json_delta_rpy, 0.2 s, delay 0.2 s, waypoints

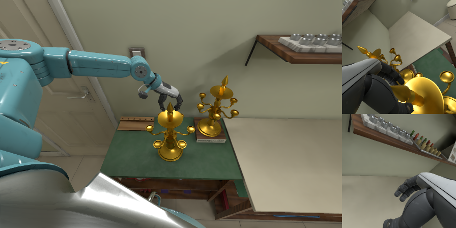R 455 -332 584, 5 12 -99, 91 -41 0, 52, tips 15 13 124, 24 80 125, 6 80 125. L 469 217 382, 0 1 -100, -62 79 1, 42, tips 15 -18 124, 24 -74 125, 6 -75 125. Base. Camera 91 34 781, 63 30 -72, 43 -90 0

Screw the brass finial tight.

{"right": {"position": {"x": -0.4, "y": -0.2, "z": -1.3}, "rotation": {"roll": 0.2, "pitch": 0.1, "yaw": 0.0}, "grip": 0.54, "thumb": {"thumb_x": 0.1, "thumb_y": -0.1, "thumb_z": 0.0}, "index": {"index_x": -0.1, "index_y": -0.8, "index_z": 0.0}, "middle": {"middle_x": 0.0, "middle_y": -0.5, "middle_z": -0.1}}, "left": {"position": {"x": 0.0, "y": -0.9, "z": 0.2}, "rotation": {"roll": -0.4, "pitch": 0.2, "yaw": 35.6}, "grip": 0.44, "thumb": {"thumb_x": -0.2, "thumb_y": -0.1, "thumb_z": 0.0}, "index": {"index_x": 0.0, "index_y": -0.8, "index_z": 0.0}, "middle": {"middle_x": 0.0, "middle_y": 0.6, "middle_z": 0.0}}, "base": {"forward": -0.6, "left": 0.5, "turn_left": 0.0}}
